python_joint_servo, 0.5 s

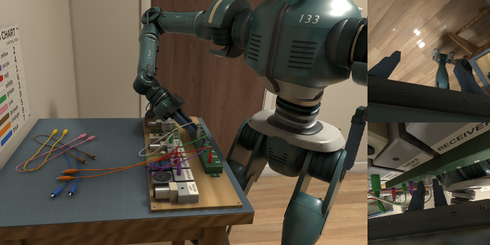R joints 64 91 -106 128 -52 54 -108, 183 -218 63, -31 75 -58, -92 -39 -2, 17. L joints 101 74 -88 117 -82 99 -137, 379 334 227, 0 0 -100, 0 -100 0, 110. Torso joints 389. Base. Camera 862 368 444, -68 -63 -37, -69 72 5
right.servo_j([1.109, 1.589, -1.847, 2.235, -0.911, 0.947, -1.887])
right.gripper.move(0.017)
left.servo_j([1.755, 1.298, -1.540, 2.042, -1.430, 1.733, -2.385])
left.gripper.move(0.110)
torso.move(0.389)
base.move(0.000, 0.000, 0.000)

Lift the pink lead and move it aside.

right.servo_j([1.209, 1.688, -1.646, 2.143, -0.793, 1.177, -1.399])
right.gripper.move(0.013)
